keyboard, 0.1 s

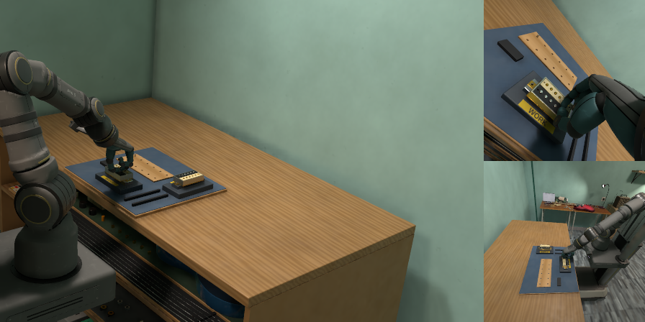R -242 791 1749, 0 100 0, 74 0 67, 0, tips 15 33 91, 16 46 92, 5 37 58. Base. Camera 843, 4 38 92, 100 -10 0

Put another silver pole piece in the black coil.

> r3 w2 thumb 0 -1 0 index 0 1 0
